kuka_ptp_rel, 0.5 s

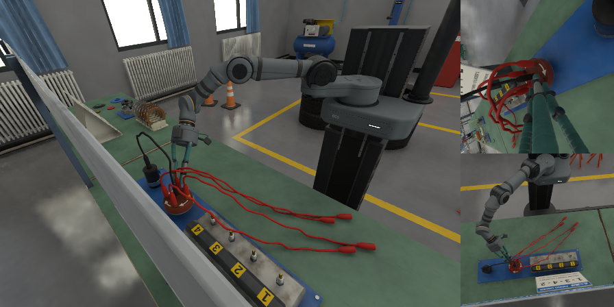R joints 51 -7 76 54 41 66 -100, 692 -336 110, 60 41 -69, 17 -90 -39, 20. Torso joints 801. Base. Camera 938 231 619, -55 -61 -57, -71 70 -7

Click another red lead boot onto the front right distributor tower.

PTP_REL {A1 -0.22, A2 0.15, A3 0.50, A4 -0.96, A5 -0.62, A6 0.21, A7 0.68}
GRIP(34.5)
